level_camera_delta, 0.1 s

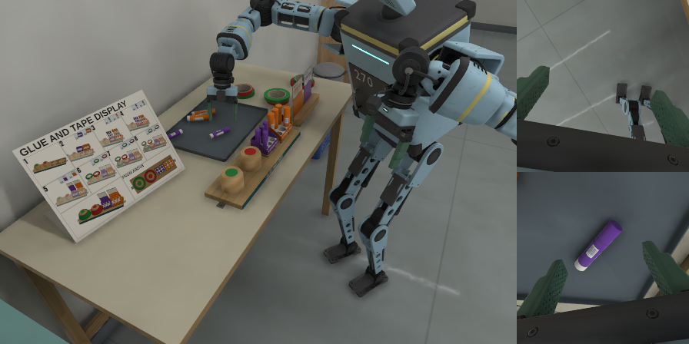R -158 765 1255, -6 97 -24, 100 4 -7, 82. L 276 547 735, -18 98 -10, -35 3 93, 110. Base. Camera 833, -2 64 77, 100 3 0

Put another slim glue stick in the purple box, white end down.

R505501503498519502497 L500500500 B500500500
